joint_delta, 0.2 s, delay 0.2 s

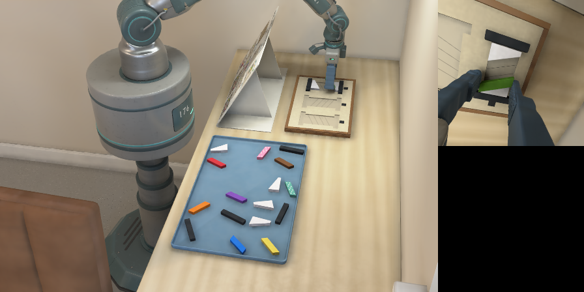R joints -39 64 74 9 39 22, 541 447 828, -2 10 -99, -18 98 11, 54. Torso joints 263. Base. Camera 958 -1368 1992, -35 70 -63, 91 41 -5

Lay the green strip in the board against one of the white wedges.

R499511493501496501498 B500500500
